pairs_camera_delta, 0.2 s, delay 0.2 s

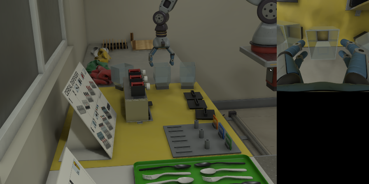R 129 -163 1997, 3 94 33, -100 6 -7, 95, tips 18 -56 147, 18 56 147, -18 56 147, -18 -55 147. Base. Camera 649, -4 -94 -33

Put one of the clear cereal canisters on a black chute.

position x=+1 y=+17 z=+6 grip=+1 thumb thumb_x=+0 thumb_y=+0 thumb_z=+0 index index_x=+0 index_y=+1 index_z=+0 middle middle_x=+0 middle_y=+1 middle_z=+0 ring ring_x=+0 ring_y=+0 ring_z=+0 | base forward=+0 left=+0 turn_left=+0.0
